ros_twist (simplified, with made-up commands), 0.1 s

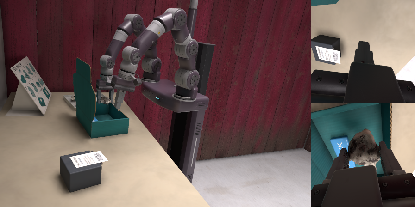R 403 -86 118, 1 -1 -100, -100 0 -1, 62. L 465 246 210, 21 -1 -98, -98 1 -21, 0. Base. Camera 859 1165 551, -51 -80 -30, -86 50 11

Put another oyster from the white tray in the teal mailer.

right_twist: {linear: {x: 0.004, y: 0.007, z: -0.002}, angular: {x: 0.00, y: 0.00, z: 0.00}}
right_gripper: {position: 0.054}
left_twist: {linear: {x: 0.000, y: 0.000, z: 0.000}, angular: {x: 0.00, y: 0.00, z: 0.00}}
left_gripper: {position: 0.000}
cmd_vel: {linear: {x: 0.000, y: 0.000}, angular: {z: 0.00}}
